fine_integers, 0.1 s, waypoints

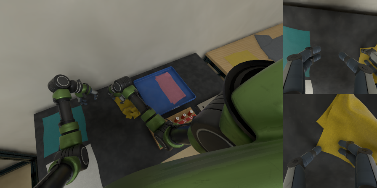R 545 -67 17, 0 -1 -100, -73 -68 1, 44, tips 0 -31 145, 12 30 147, -12 30 146. L 579 97 87, 0 0 -100, 1 -100 0, 46, tips 0 32 145, 12 -31 146, -12 -31 147. Base. Camera 93 -29 821, 45 -22 -86, -43 -90 0
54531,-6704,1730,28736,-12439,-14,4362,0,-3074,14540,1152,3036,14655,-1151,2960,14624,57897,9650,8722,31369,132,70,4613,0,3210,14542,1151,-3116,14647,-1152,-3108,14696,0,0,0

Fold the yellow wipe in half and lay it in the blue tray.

54454,-6802,1557,28764,-12275,-5,874,0,-1092,14045,1151,1438,14351,-1152,1318,14322,57892,9683,8719,31370,132,64,4563,0,3172,14578,1151,-3135,14736,-1151,-3097,14703,-14,71,3
